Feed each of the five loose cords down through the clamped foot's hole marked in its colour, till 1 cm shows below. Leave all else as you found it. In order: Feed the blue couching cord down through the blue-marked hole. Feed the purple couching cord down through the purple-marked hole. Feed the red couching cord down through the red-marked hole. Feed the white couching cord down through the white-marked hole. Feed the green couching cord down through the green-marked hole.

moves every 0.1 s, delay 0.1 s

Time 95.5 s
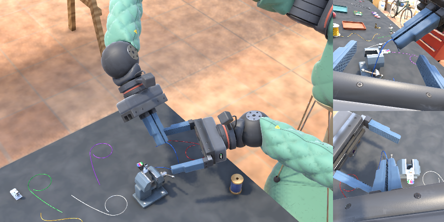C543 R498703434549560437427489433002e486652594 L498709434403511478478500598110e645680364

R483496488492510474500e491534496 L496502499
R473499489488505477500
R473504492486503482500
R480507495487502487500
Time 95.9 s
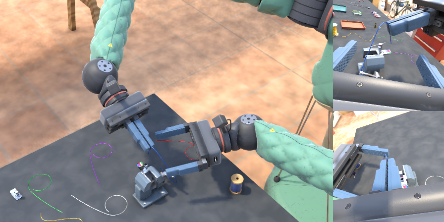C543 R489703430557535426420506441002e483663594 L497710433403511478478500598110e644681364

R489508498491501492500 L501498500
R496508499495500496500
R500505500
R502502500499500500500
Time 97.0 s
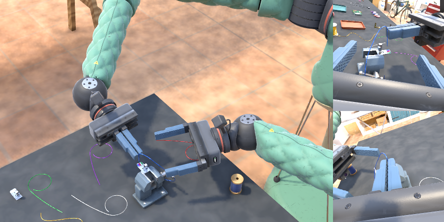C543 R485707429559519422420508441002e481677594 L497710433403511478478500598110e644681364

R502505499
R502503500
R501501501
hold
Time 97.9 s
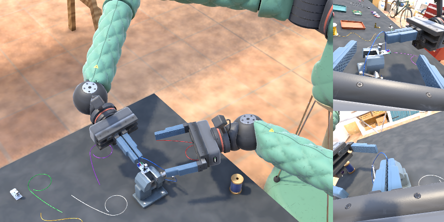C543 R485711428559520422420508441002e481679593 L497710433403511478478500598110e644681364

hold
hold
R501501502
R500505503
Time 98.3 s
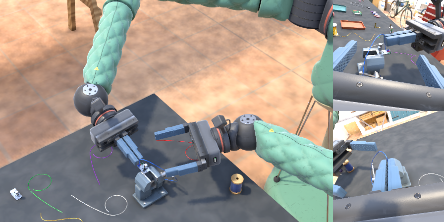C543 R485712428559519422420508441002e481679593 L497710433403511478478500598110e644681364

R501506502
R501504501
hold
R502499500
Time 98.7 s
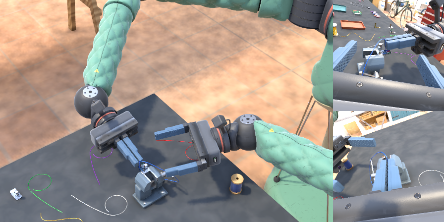C543 R484714429559519422420508441002e481680594 L497710433403511478478500598110e644681364

hold
hold
hold
R501499500500500500512 L507495502
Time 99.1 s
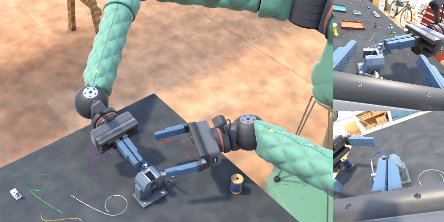C543 R485714429559519422420508441002e481681594 L497710433403511478478500598110e644681364

R500498501 L513491503
R497496506 L519486505e506492498
R493493512500499501500 L522484507e507490498
R489491515499498508500 L520486506
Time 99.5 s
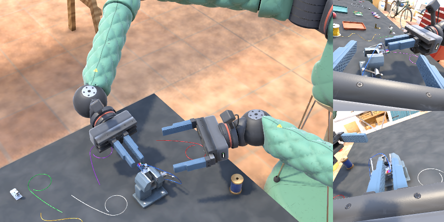C543 R483714431559519422420508441014e481680595 L503706435403511478478500598110e646679363

R488489513499497515486 L515491503
R490486507499494523500 L508494501
R493487502499492529500e500477488 L503497501
R494487500499490531500e500476485
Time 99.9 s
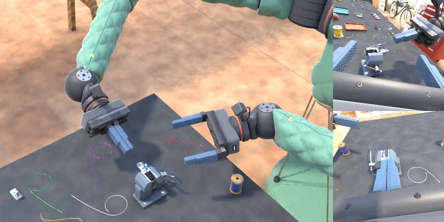C543 R478710435558534426425486435000e482675597 L508703436403511478478500598110e650675362

R493486501499488531500e500477483
R493486502500485530500e500478480
R493488502500484530500e500480479
R493492501499483529500e500484480
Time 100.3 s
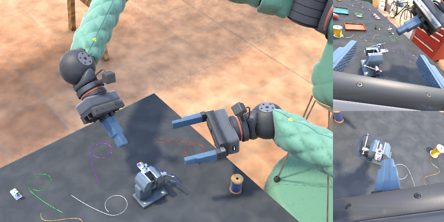C543 R475705436551558436453456423000e483664593 L507703436403511478478500598110e650675362

R494497501499481527500
R493500502499479525500
R493500501499478525514
R493500501500478524500
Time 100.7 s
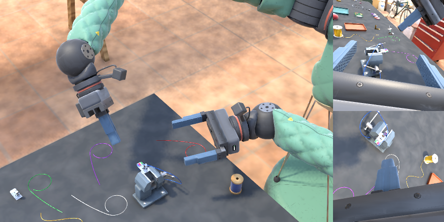C543 R471704436541575448498443418000e483658588 L507703436403511478478500598110e650675362

R493500501501476523500
R493500502502475522500e500492476
R492500502502474521500e501490477
R493500502503473520500
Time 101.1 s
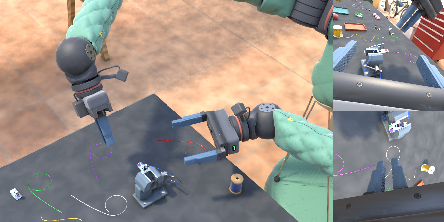C543 R466705437529589464553454428014e484653580 L507703436403511478478500598110e650675362

R493500502504473518500
R492500502505472517500
R492500502506472516500
R493500502507471515500
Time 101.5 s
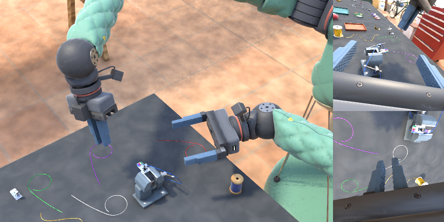C543 R463706438518596478583473452014e484650574 L507703436403511478478500598110e650675362

R493502502507470513500e502495474
R492510501506470511500
R492519501504469509500
R493526501504468507500
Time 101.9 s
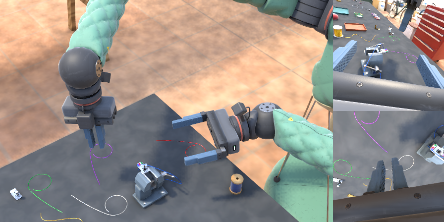C543 R459710438507599492600493493014e485648567 L508703436403511478478500598110e649675362

R493529500504468506500
R495530500503475504500
R497530500502481503500e497515486
R499525501501490502500e498511488
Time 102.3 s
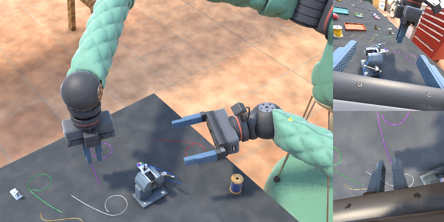C543 R456723438501600499594499535014e484654563 L507703436403511478478500598110e649675362

R501516500
R501507500500500500500
R501501500
hold
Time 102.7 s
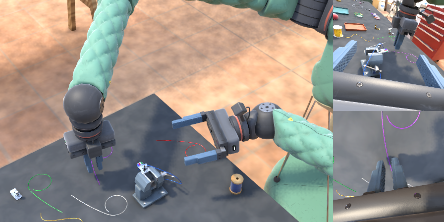C543 R455730438501600500592500540014e483656562 L507703436403511478478500598110e649675362

hold
R502504501500500499500
R503510501
R502512500501500499500
R501510500
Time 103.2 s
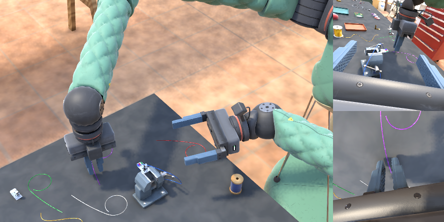C543 R456733438502600500592499540014e483658561 L507703436403511478478500598110e649675362

R501506500
R501502500
hold
R501498500
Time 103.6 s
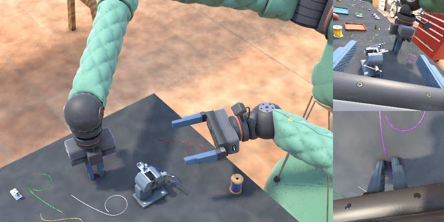C543 R456736438502600501592498540014e482659561 L507703436403511478478500598110e649675362

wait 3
R501499500
R500499500
hold
hold
R501499500500500500492
hold
hold
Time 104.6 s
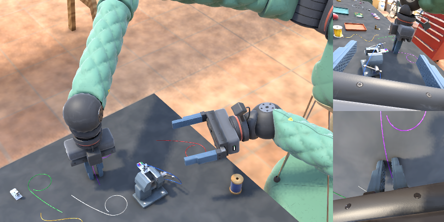C543 R455736438502600501592498540014e482660560 L507703436403511478478500598110e649675362

hold
R501498500
R502495500499500501500
R502492500499500502500
R502487500
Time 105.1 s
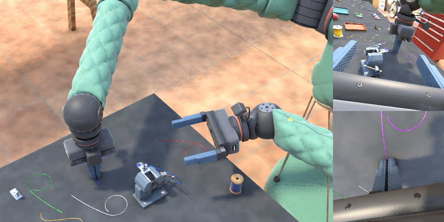C543 R455736438502600500592498540002e482659561 L507703436403511478478500598110e649675362

R502484500
R501488500
hold
hold
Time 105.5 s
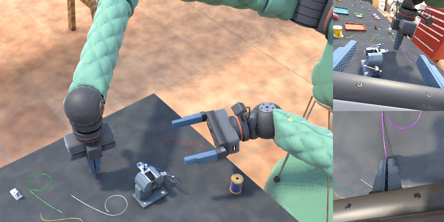C543 R455731438501600500592500540002e483658561 L508703436403511478478500598110e649675362

hold
R502490501500503500500
R502480501500507500500
R505471502499513500500e503488495
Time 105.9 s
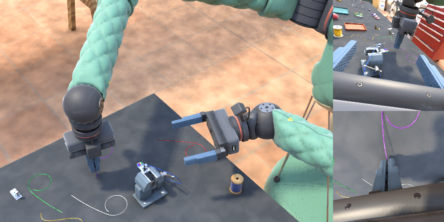C543 R455728438501600500593499535002e483656562 L507703436403511478478500598110e649675362

R509466503499520500500e504485499
R514468506499527498500
R519473508498532496500
R521477509497533495500
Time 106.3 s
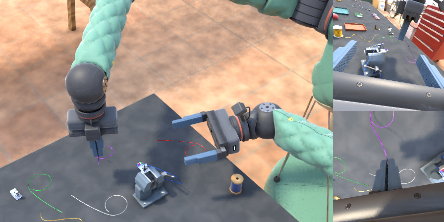C543 R460716440502600497600498504002e484650565 L508703436403511478478500598110e649675362

R523478509496533494500e502493513
R523486508496532493500
R525492507496533492500
R525497506496533490500
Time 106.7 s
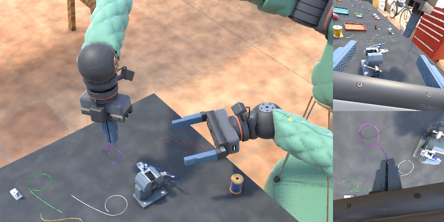C543 R469709444508599489589487455002e485647574 L508703436403511478478500598110e649675362

R524497505496532488500e499505513
R524497505496531487500e500503514
R525496504496530486500
R525497503497530484500
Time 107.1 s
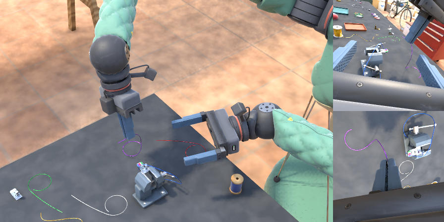C543 R480709446518596477554471421002e486647583 L507703436403511478478500598110e649675362

R524496502497529482500
R523495501498528481500
R523494500498528480500e500507512
R521494497498527479500
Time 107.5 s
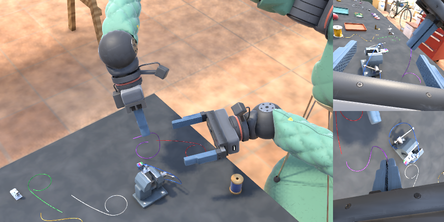C543 R491707447530587461500459409002e486651594 L507703436403511478478500598110e650675362

R518493493499526477500
R514492488499524476500
R511492484499523475500
R509492483500521474500
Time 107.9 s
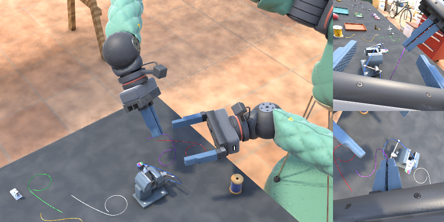C543 R497705442542573446452467418002e486654597 L507703436403511478478500598110e650675362

R507491481500520473500 L501499500
R502492481499518472500 L496501499
R496494482498516471500e493524491 L490505498
R483498485493511472500e492534492 L483510496
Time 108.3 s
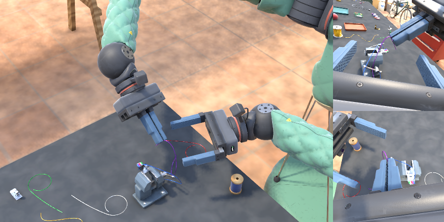C543 R497702434552553433423495436002e484661596 L505705436403511478478500598110e648676362

R472500488488506476500 L479513495
R473504493487503482500 L482511496
R482506496489501487500 L489506497
R492507498492500493500 L497502498
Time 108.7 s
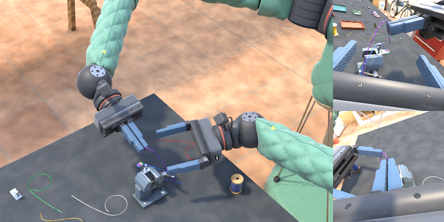C543 R487704430559527424420508441002e482674595 L497709434403511478478500598110e644680364

R499507500495500497500
R500504500 L502498500
hold
R501499500
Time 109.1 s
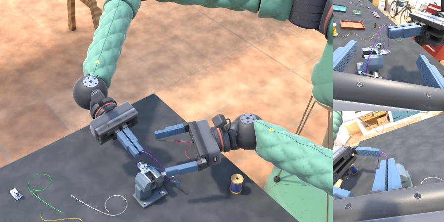C543 R485706429560519422420508440002e481681595 L497710434403511478478500598110e643681364

hold
hold
hold
R502502498
R503506496
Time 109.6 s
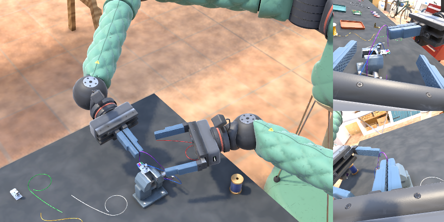C543 R485707429560519422420508440002e481682595 L497710434403511478478500598110e643681364

R503506496
R502503499
R502500500
hold
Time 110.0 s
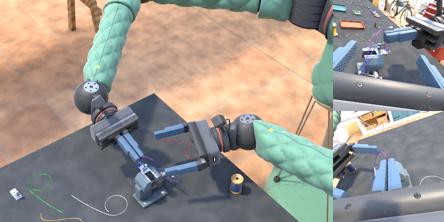C543 R485710428560519422420508440002e481683594 L497710434403511478478500598110e643681364

hold
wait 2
R500501501
R500504502
hold
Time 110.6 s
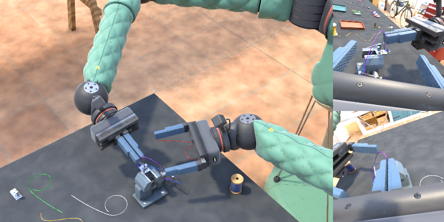C543 R485711429560519422420508440002e481683594 L497710434403511478478500598110e643681364

hold
hold
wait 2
R501499500
hold
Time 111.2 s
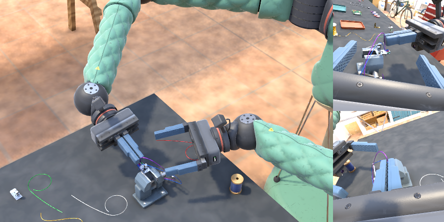C543 R485711429560519422420508440002e481683594 L497710434403511478478500598110e643681364

hold
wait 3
R502502502
R502506502
R501507502
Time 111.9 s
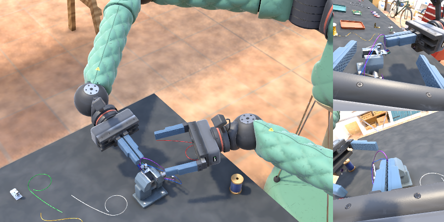C543 R485713429560519422420508440002e481684594 L497710434403511478478500598110e643681364

R501505501
R501501501
hold
hold
hold
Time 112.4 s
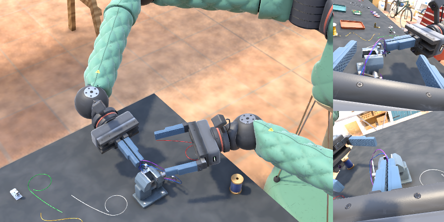C543 R485714429560519422420508440002e481685595 L497710434403511478478500598110e643681364

hold
hold
hold
hold
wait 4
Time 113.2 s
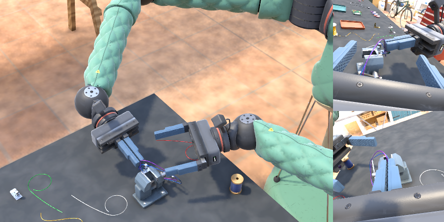C543 R485714430560519422420508440002e481685595 L497710434403511478478500598110e643681364

hold
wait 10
R502498500500500500512 L508494502
R501498501 L516489503
R497496507 L526483506
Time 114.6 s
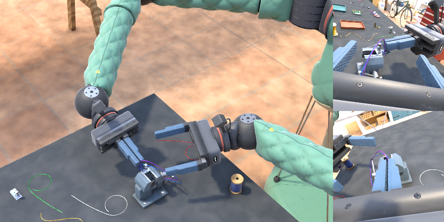C543 R485715429560519422420508440002e481685595 L498709434403511478478500598110e644680364

R493493513500500502500 L534477508
R493489518503499507500 L543471510e523481492
R498485520507498514486 L546469511e524479493
R506481519511496521500e503473506 L543471510
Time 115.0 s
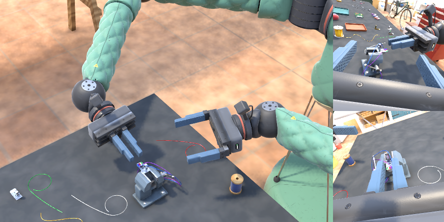C543 R482713434559523423420506440014e482683599 L512701437403511478478500598110e652674361

R511480518515494527500e502477500 L537476508
R512483518516492529500e502474496 L527483505
R512488520516490529500 L517488503
R513495522516488529500 L509493502
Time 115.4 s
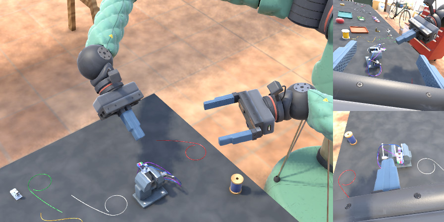C543 R486705444549562438428487431000e484667602 L528690441403511478478500598110e663665359

R515500523516486527500
R516502524517484526500
R516502524517483525500e503472483
R516503524518482523500e503472480
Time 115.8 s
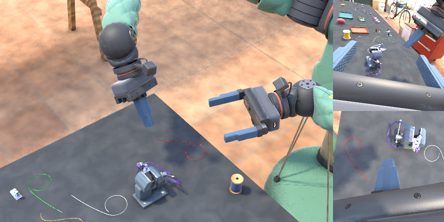C543 R492705454528589464452481414000e486655599 L529690441403511478478500598110e663665359

R516507524519481521514
R517523525517480518500
R518539523513480513500
R514544518509484508500e496507488
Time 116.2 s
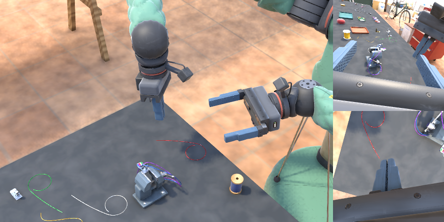C543 R498710463508599490479491403012e487649595 L529689441403511478478500598110e663665359

R509538511505490504500e496507489
R507529506503495502500
R504518502
R502508500
